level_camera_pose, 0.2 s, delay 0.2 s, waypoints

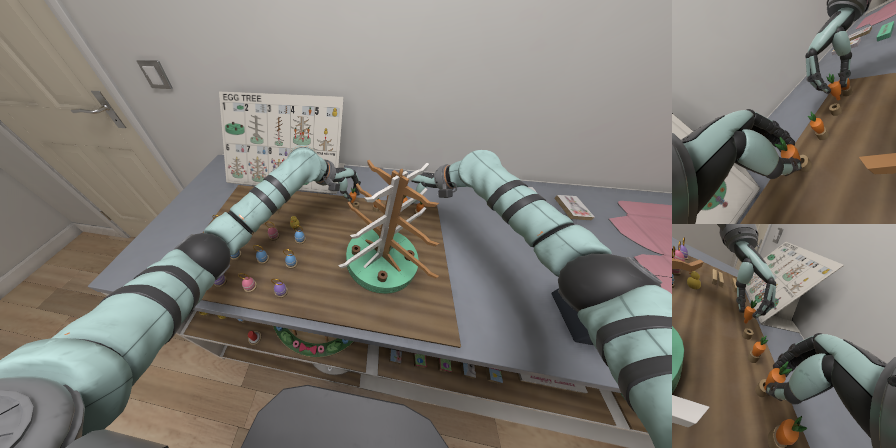R 193 445 495, -31 95 -1, -55 -17 81, 17, tips 13 24 105, 21 54 105, 6 54 105. L 40 443 517, 30 95 -3, -62 17 -77, 17, tips 12 -25 105, 20 -53 106, 5 -55 105. Base. Head 10 41. Camera 516, -2 74 67, 100 2 0
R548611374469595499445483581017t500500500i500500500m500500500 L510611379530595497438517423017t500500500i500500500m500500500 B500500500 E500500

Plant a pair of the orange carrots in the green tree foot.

R553608366469595499443483581003t500506498i499497499m500497499 L503606372530595496437517425002t501495499i500503499m500503499 E503496
